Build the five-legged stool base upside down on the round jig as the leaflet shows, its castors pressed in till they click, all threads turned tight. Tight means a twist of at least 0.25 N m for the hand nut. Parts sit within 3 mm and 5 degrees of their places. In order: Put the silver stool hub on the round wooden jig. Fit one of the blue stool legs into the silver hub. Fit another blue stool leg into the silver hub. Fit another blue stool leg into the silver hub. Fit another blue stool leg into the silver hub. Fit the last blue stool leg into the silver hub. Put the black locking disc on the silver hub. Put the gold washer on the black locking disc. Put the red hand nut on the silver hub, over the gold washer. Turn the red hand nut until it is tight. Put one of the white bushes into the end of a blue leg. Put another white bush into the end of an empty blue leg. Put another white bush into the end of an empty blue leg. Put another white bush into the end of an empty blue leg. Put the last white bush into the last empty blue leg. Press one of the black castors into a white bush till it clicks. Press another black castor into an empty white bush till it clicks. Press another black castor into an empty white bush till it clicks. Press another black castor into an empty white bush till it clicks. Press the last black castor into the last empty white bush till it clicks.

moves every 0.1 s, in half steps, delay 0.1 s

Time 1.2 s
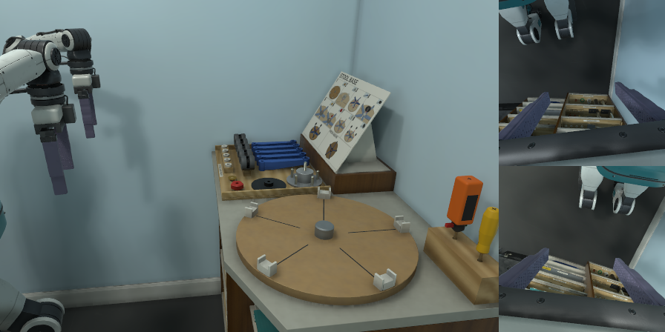C523 R393589441500600500468500595128e388535367 L374588529500600500468500595128e310533567

hold
R501500484
R504500457
R507500429
R508500408e474534421
R509500398e465540416
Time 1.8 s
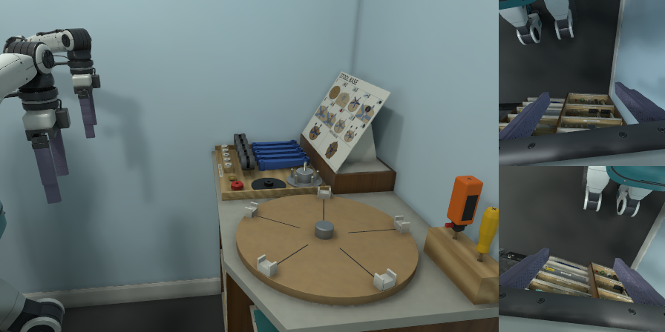C523 R394589429500600500468500595128e386539359 L374588529500600500468500595128e310533567

R509500393e464548420
R511500394e463550428
R509500398
R507500410
R507500429e465524465
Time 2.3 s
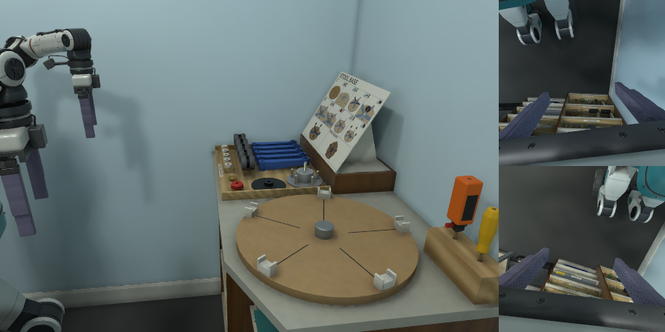C523 R396589400500600501468499595128e376552337 L374588529500600500468500595128e310533567

R504498457e472506478
R501498484e489498494
hold
hold
hold
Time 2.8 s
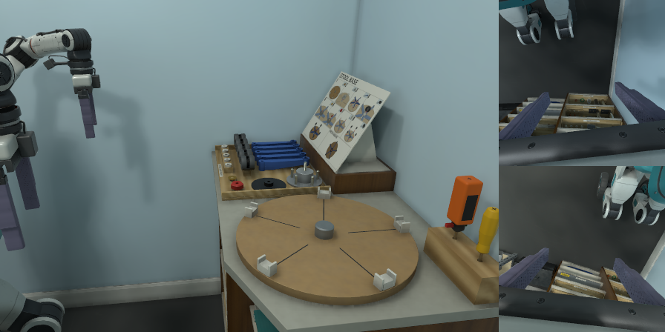C523 R397589393500600500468500595128e370556331 L374588529500600500468500595128e310533567

R500496500 L500496500
R500484500e500484500 L500484500e500484500
R500470500e500468500 L500470500e500468500
R500458500e500460500 L500458500e500460500
R500450500e501456503 L500450500e501458498
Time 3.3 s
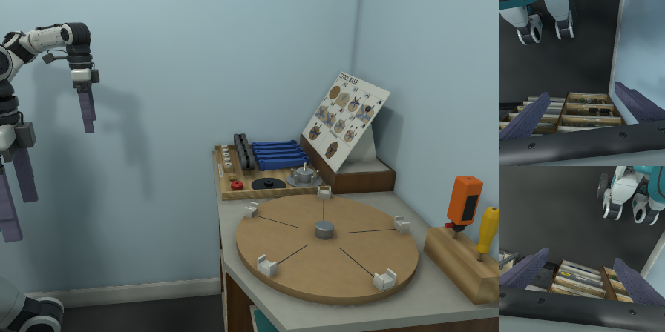C523 R397584393500600500468500595128e370552331 L374583529500600500468500595128e310529567

R500452500e501456503 L500452500e501458498
R500458500e500458500 L500458500e500460500
R500462500e500460500 L500462500e500460500
R500460500e500460500 L500460500e500460500
R500462500e500462500 L500462500e500460500
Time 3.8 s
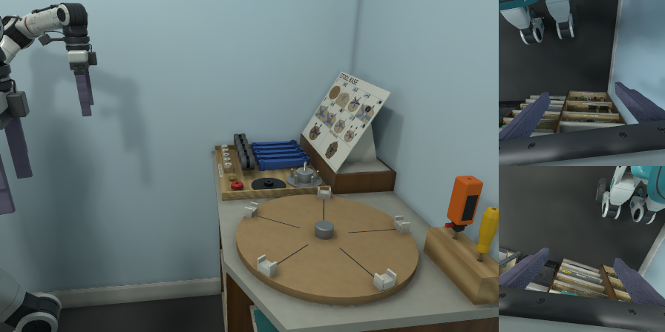C523 R397571392500600500468500595128e371540332 L374570529500600500468500595128e310518566

R500462500e500462500 L500464500e500460500
R500462500e500460500 L500462500e500460500
R500462500e500460500 L500460500e500460500
R500468500e499464497 L500468500e499462502
R500482500e499474497 L500482500e499472504
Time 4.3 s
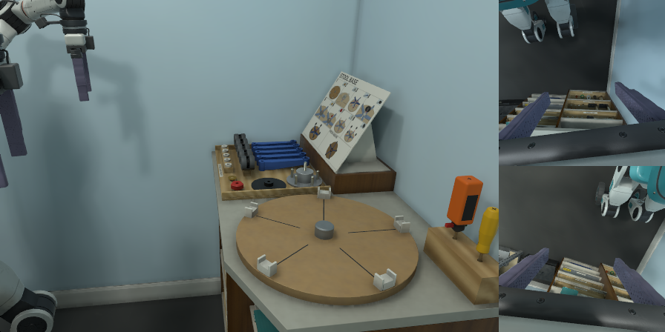C523 R397560392500600500468500595128e371529332 L374559528500600500468500595128e310506566

R500494500
hold
hold
hold
hold
L500498500 B501500497
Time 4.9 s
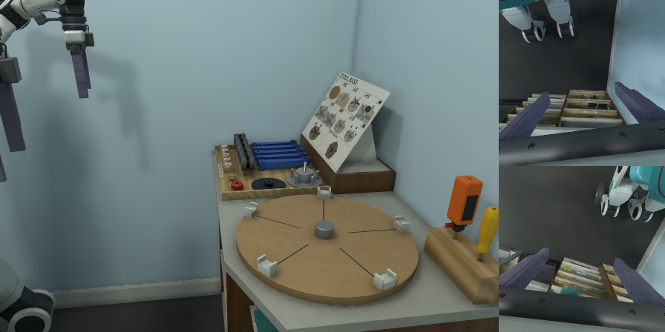C523 R397559392500600500468500595128e370526331 L374558529500600500468500595128e310503567

B503500486
B506500468
L503500499 B509500452
B511499443
R500500498 B511499441
